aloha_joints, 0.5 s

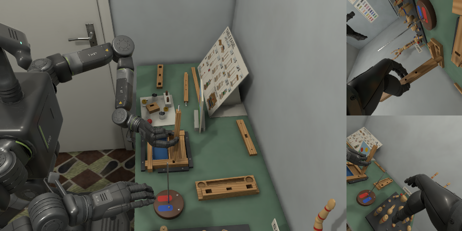R joints 96 104 -70 135 -84 45 -169, 370 -317 313, 38 18 -91, 82 38 42, 96, tips 15 -12 123, 21 106 124, 4 106 125, -13 107 122, -28 104 102. L joints 94 32 -124 122 -34 -64 38, 511 19 183, 100 4 -6, -5 100 -9, 17, tips 15 -33 124, 23 -64 125, 7 -64 126, -10 -43 56, -22 -42 51. Torso joints 276. Base. Camera 461 -706 1021, 5 71 -71, 100 -7 0
[1.646, 0.556, -2.156, 2.125, -0.586, -1.113, 0.664, 0.17, 0.015, -0.033, 0.124, 0.023, -0.064, 0.125, 0.007, -0.064, 0.126, -0.010, -0.043, 0.056, -0.022, -0.042, 0.051, 1.671, 1.818, -1.227, 2.357, -1.474, 0.783, -2.944, 1.00, 0.015, -0.012, 0.123, 0.021, 0.106, 0.124, 0.004, 0.106, 0.125, -0.013, 0.107, 0.122, -0.028, 0.104, 0.102, 0.276, 0.000, 0.000, 0.000]

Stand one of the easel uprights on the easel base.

[1.581, 0.587, -2.180, 2.107, -0.735, -1.042, 0.578, 0.02, 0.016, -0.053, 0.117, 0.023, -0.055, 0.122, 0.006, -0.053, 0.121, -0.010, -0.043, 0.056, -0.021, -0.041, 0.052, 1.673, 1.818, -1.225, 2.356, -1.470, 0.786, -2.946, 1.00, 0.015, -0.012, 0.123, 0.021, 0.106, 0.124, 0.004, 0.106, 0.125, -0.013, 0.107, 0.122, -0.028, 0.104, 0.102, 0.275, 0.000, 0.000, 0.000]
